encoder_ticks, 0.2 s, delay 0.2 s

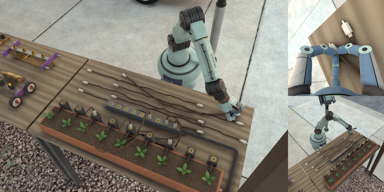R joints -41 21 102 39 42 74, 310 453 862, -19 54 -82, 39 -72 -57, 9, tips 0 -11 130, 11 6 133, -12 5 133. Torso joints 123. Base. Camera 1166 354 1908, -57 -30 -77, -42 90 -3
1581,2289,3207,2495,2522,2893,9,0,-11,130,11,6,133,-12,5,133,123,0,0,2048

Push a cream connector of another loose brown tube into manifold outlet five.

1576,2267,3195,2473,2546,2926,0,0,-9,129,3,1,126,-5,2,128,123,0,0,2048
